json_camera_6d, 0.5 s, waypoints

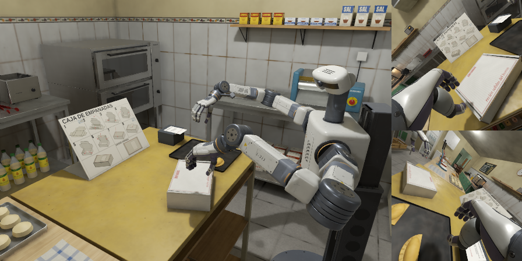R 34 -53 1488, -25 96 13, -68 -8 -73, 50, tips 15 14 124, 21 79 125, 4 79 125, -13 80 122, -27 82 109. L 20 138 1017, -18 86 47, 83 39 -39, 45, tips 15 -17 124, 21 -77 125, 4 -77 125, -12 -77 122, -27 -79 109. Base. Camera 1568, 1 -93 -38
{"right": {"position": [0.034, -0.053, 1.488], "rotation": [0.688, 0.276, -0.671, -0.680, -0.078, -0.729], "gripper": 0.050, "thumb": [0.015, 0.014, 0.124], "index": [0.021, 0.079, 0.125], "middle": [0.004, 0.079, 0.125], "ring": [-0.013, 0.080, 0.122], "little": [-0.027, 0.082, 0.109]}, "left": {"position": [0.020, 0.138, 1.017], "rotation": [0.520, -0.321, 0.792, 0.835, 0.388, -0.391], "gripper": 0.045, "thumb": [0.015, -0.017, 0.124], "index": [0.021, -0.077, 0.125], "middle": [0.004, -0.077, 0.125], "ring": [-0.012, -0.077, 0.122], "little": [-0.027, -0.079, 0.109]}, "base": [0.000, 0.000, 0.000]}

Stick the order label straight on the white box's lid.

{"right": {"position": [0.024, -0.048, 1.500], "rotation": [0.398, 0.405, -0.823, -0.804, -0.279, -0.526], "gripper": 0.039, "thumb": [0.015, 0.021, 0.124], "index": [0.021, 0.073, 0.125], "middle": [0.004, 0.072, 0.125], "ring": [-0.013, 0.073, 0.122], "little": [-0.027, 0.074, 0.109]}, "left": {"position": [0.020, 0.138, 1.017], "rotation": [0.520, -0.321, 0.792, 0.835, 0.388, -0.391], "gripper": 0.045, "thumb": [0.015, -0.017, 0.124], "index": [0.021, -0.077, 0.125], "middle": [0.004, -0.077, 0.125], "ring": [-0.012, -0.076, 0.122], "little": [-0.028, -0.080, 0.109]}, "base": [0.000, 0.000, 0.001]}
